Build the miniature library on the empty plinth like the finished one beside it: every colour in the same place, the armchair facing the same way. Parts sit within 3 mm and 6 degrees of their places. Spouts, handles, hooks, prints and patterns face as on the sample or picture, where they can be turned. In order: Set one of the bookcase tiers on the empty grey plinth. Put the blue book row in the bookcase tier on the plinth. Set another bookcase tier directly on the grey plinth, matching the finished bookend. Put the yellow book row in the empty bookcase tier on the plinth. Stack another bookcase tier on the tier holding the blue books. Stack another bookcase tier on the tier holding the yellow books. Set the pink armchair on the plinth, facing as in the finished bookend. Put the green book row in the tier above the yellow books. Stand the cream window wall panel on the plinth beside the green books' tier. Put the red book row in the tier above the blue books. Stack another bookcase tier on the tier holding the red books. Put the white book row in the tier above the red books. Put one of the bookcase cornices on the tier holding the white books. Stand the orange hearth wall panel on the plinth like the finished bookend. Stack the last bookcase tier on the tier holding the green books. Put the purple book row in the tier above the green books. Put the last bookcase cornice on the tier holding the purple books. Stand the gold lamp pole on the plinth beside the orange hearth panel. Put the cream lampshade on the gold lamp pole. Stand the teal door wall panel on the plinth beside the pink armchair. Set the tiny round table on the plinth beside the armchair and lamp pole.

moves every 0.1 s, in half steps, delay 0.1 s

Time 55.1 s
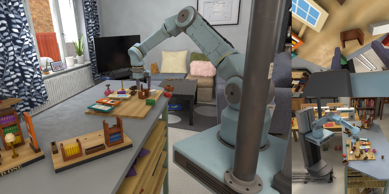C519 R488582523500600499575501567071e547495482

R500504500
hold
hold
R500508500
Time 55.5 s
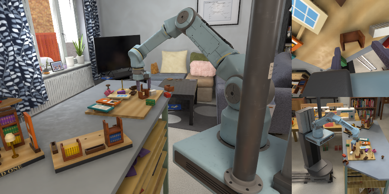C519 R488583523500600499575500567071e547495482

R502518501501502498500
R502526501
R500526500
R500524500
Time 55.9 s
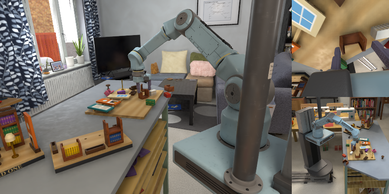C519 R488587523501600499575500566071e546497483

R500516500500500500484
R502506501
R503502503
hold
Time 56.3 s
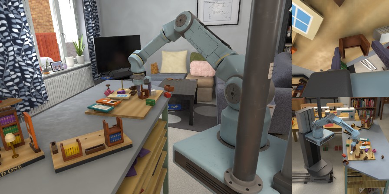C519 R488589523501600499575500566071e546498484

hold
hold
hold
R500500500500500500496
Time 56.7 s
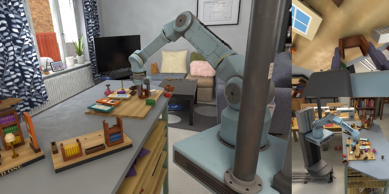C519 R488589523501600499575500566057e546498484

hold
hold
R501482498
R498464493
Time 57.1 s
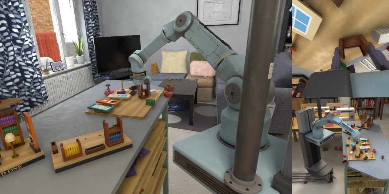C519 R488588523501600499575500566057e546497483

R491458476
R481466454
R472472430500502500500e493466470
R465474413500504500500
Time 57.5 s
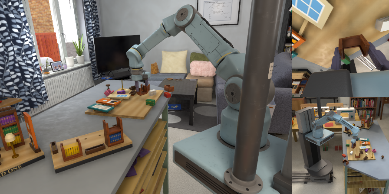C519 R486581516501600499575500566057e546492480

R461478404500504500500
R460482401500504500500
R462484402500504500500
R461484404500504500500
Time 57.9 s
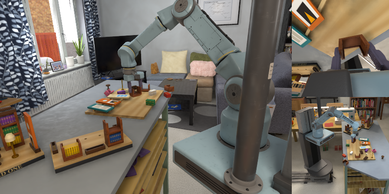C519 R477577495501600500578499563057e542484471

R461484404498504499500
R460486401e474484462
R461486399500504500500e474486462
R461486404
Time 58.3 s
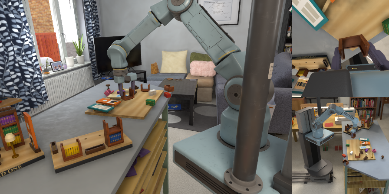C519 R469573474501600499579499561057e536479461

R462488402500504500500
R461488399
R462488402500504500500
R462488402
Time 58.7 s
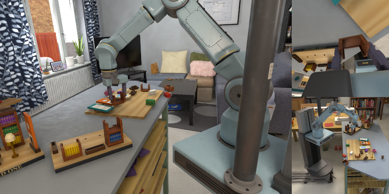C519 R459570450501600500581499558057e527476449

R459490399498504499500
R460490401
R460490401500504500500e465506457
R462490402499504502500e465508457
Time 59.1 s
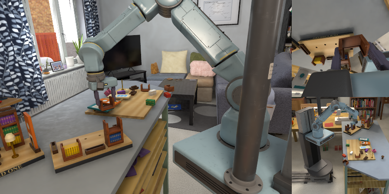C519 R450568428501600500583499556057e519477439

R461492399499504502500e463512452
R460494401500504500500e461514450
R461496399500504500500e458518447
R461498399e458522447
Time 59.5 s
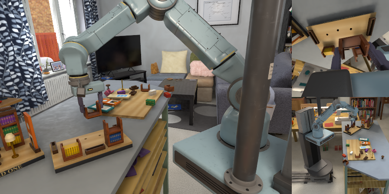C519 R443566409501600500584499554057e513479431

R463502400500504500500
R465506407
R469516421500502500500
R476524442
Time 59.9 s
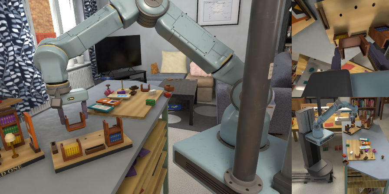C519 R434568387501600500586499551057e502486416

R487528469
R495526488
R501518498
R500506500
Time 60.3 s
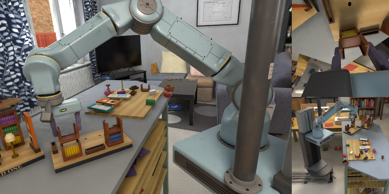C519 R432573382501600500586499551057e499489413

R500500500
R500500500500502500500
R500500500
hold
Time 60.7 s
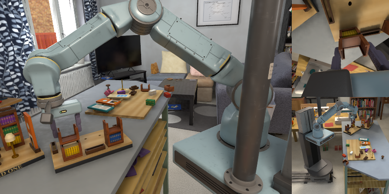C519 R432573382501600500586499551057e499489413

hold
R500502500
R500506500
R500510500498500499500
R500512500
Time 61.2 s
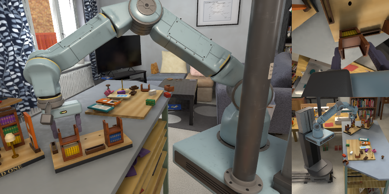C519 R432575382501600499586499551057e499490413

R500512500
R500512500
hold
hold
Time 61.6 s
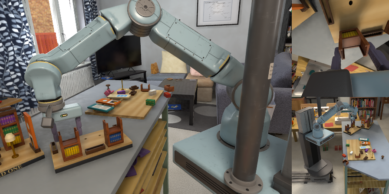C519 R432576382501600499586499551057e498491413

hold
hold
R500502500500500500511
hold
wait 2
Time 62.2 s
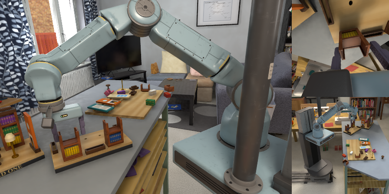C519 R432577382501600499586499551068e498491413

hold
R500500500
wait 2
R498498499
R497496497
R497480497
R497464501
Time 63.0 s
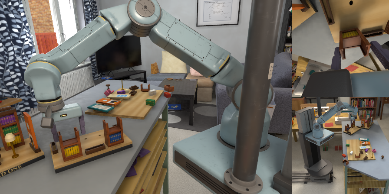C519 R432576382501600499586499551068e498490413

R500456513
R502458528501498503483
R503468556503494505500e524478537
R505480582502488507500
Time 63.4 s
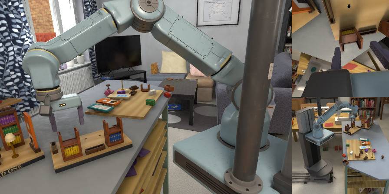C519 R432567386500600500586500552060e502486417

R506492600501486509500
R504498606503486509500
R505500609503486509500
R505504611504486508500
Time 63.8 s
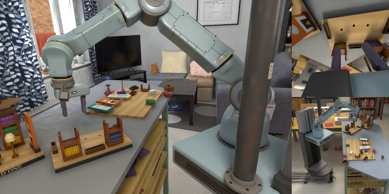C519 R433565408493600501580504560051e509482429

R507506611506486508500
R504506613505486510500
R505506609505486510500
R507510609506486508500e525510558
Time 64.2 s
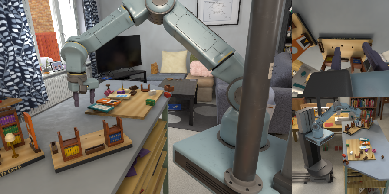C519 R434566429487599503573507568051e513482438

R507510611506486508500e525514560
R507510611506486508500e524514558
R507510611506486508500
R507512611506486508500
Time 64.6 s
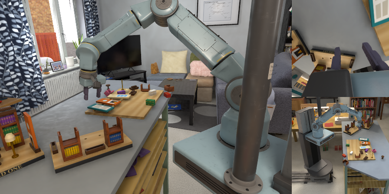C519 R436568453481598505565508576051e519484451

R506512613506486508500
R507512609508488509500
R507512611508488509500
R507512611508486509500
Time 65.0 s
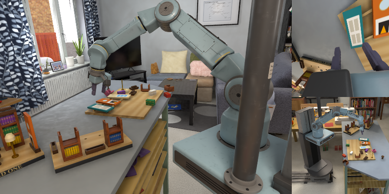C519 R437571477474596507556508582051e524489462

R507514609506486508500
R507514609506488508500e520550555
R507514609508488507500e517554552
R507514611510488507500
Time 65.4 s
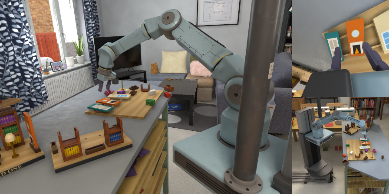C519 R439574504467594509545507589051e529501477

R508516607508488509500
R508518607508488509500
R507520609508488507500
R504520606508488507500
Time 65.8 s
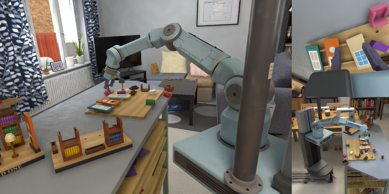C519 R441578528461591511536504593051e530516485

R502526591508490507500
R502530572507492504500
R499530542
R496528520
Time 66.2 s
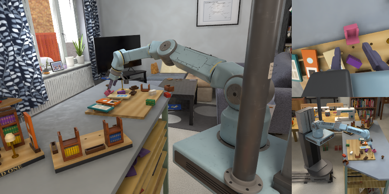C519 R441583545457589513530501595051e526529487

R496518505
hold
hold
hold
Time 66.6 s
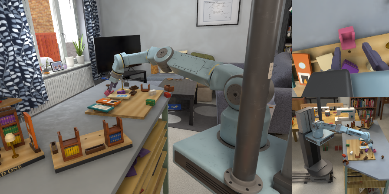C519 R441587548457589513529501596051e523535486

hold
hold
R496508501
R491518501500498500500
R491528501
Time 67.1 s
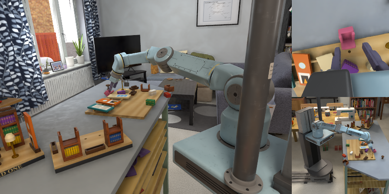C519 R441587548457589513530500596051e523535486

R494530500
R497526501
R497520501501500498486
R499508504
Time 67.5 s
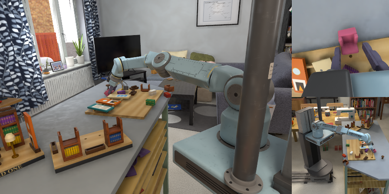C519 R439594548457589513529500596051e519542485

R499502504500500500500
hold
hold
R502500501500500500496
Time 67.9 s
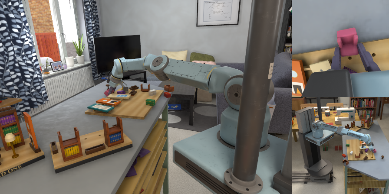C519 R439594549457589513529500596039e518544484

hold
hold
R501482498
R499462496498502499500
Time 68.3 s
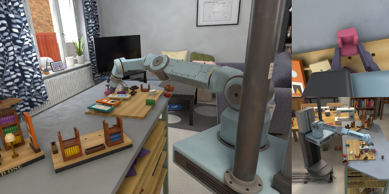C519 R439594549457589513529500596039e519543484

R502444480495504496500
R502442461490506493500
R506446441488508492500
R505460424487510489500e534416500
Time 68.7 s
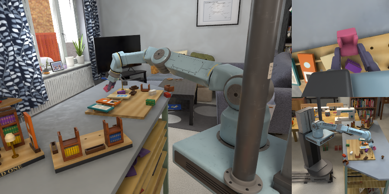C519 R440582543460591510532504595039e522529484

R508466410485512487500
R508470404485512487500
R508476397485514487500
R509480394485514487500
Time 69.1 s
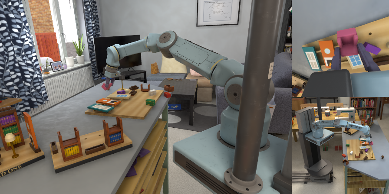C519 R441575523469595504542510590039e527511481

R508484389485514487500
R509486392486514485500
R507488391486514485500e497458470
R506490389486514485500
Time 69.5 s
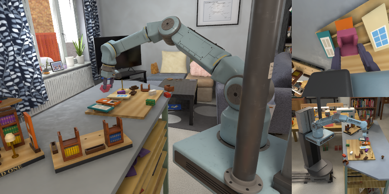C519 R443572500479598497553514584039e528499474

R507492391486512485500
R508492389486512485500
R507494391488514484500
R508496389488514484500
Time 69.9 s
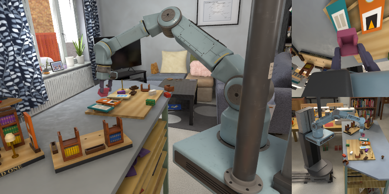C519 R445570479488599490561516577039e526494469

R508496389488514484500e486482466
R509498394488514484500e484486470
R509500392488514484500e479488466
R509500394491514482500e478488464
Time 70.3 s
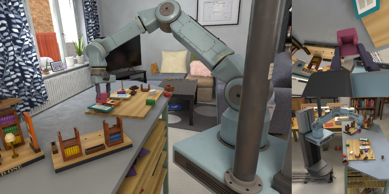C519 R447570453500598481573513567039e522488459

R511504394491514482500e476494465
R509508392491514482500e473498466
R509514392491512482500
R508520396491512482500
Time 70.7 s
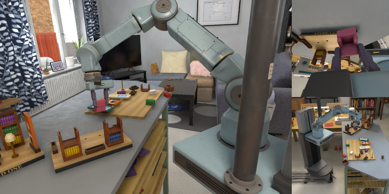C519 R449571432509597475580508560039e518487453

R508530416494512486500
R507542439495510488500
R504542468496504492500
R500536487
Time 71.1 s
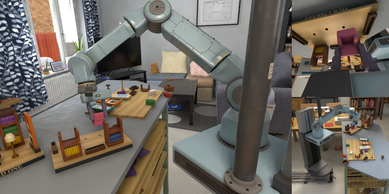C519 R451577414517594470585501552039e511490447

R499524497
hold
hold
hold
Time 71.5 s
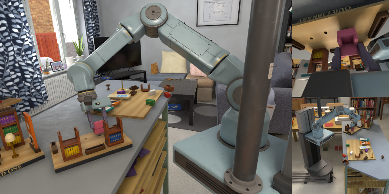C519 R451582412518593469585501552039e508493447

R500504500
R500508500500502500500
R501512498
R500514500
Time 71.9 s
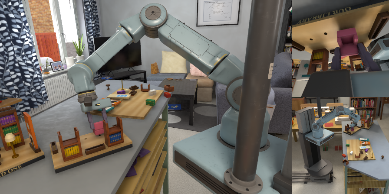C519 R451584412518593469586501551039e508493447

R500514500
R500514500
hold
hold
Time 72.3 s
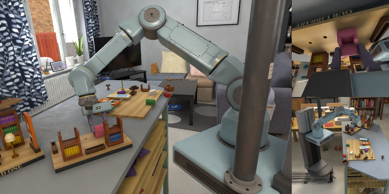C519 R451586412518593469586500551039e507495447

R500502500500500500511
hold
hold
hold
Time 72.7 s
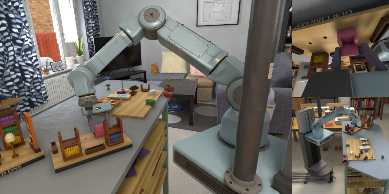C519 R451587412518593469586500551050e507495447

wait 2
R496500499
R494496498
R496482499
R499466504
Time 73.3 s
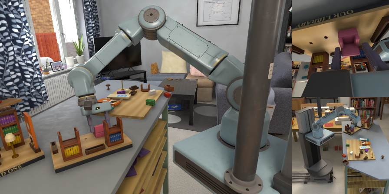C519 R450586412518593469586500551050e507494447

R501454511501498503500e520480504
R506452521501496503485
R520460542503492505500
R535474562504486508500
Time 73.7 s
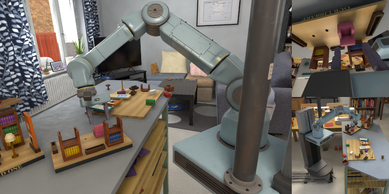C519 R450578414518594470585501553050e510491447

R548484578506484508500
R552492586507482511500
R555496591507482511500
R556500589508482509500e558480535
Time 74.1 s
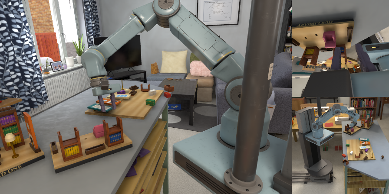C519 R461573432513596476577505564035e525482455

R557504592508482509500
R557504592508482509500
R556506589508482509500
R556506589508482509500
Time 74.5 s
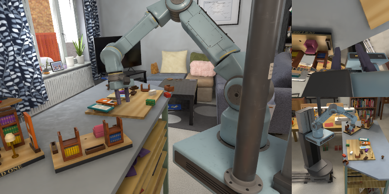C519 R472574450510598482568506573035e535479460

R557508592508482507500
R555508591510482507500e552496527
R555510591510482507500e554500530
R557512592508482507500
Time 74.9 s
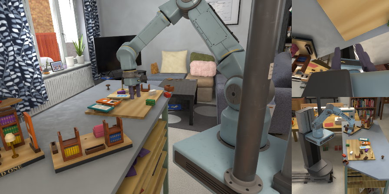C519 R484575469506599489557505582035e547477466

R556516589508482507500
R552520586509482505500
R545526571507484504500
R533532555507488504500
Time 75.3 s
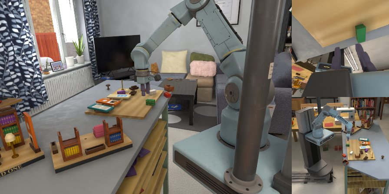C519 R498580490502600497544502590035e559479473

R519532531
R507530511502498501500
R502518501
hold
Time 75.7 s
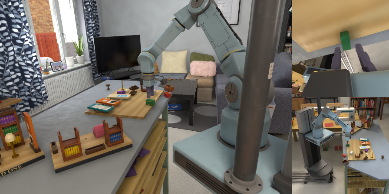C519 R501586496500600499540501592035e559482476

hold
hold
R499510502
R499520504502502501500
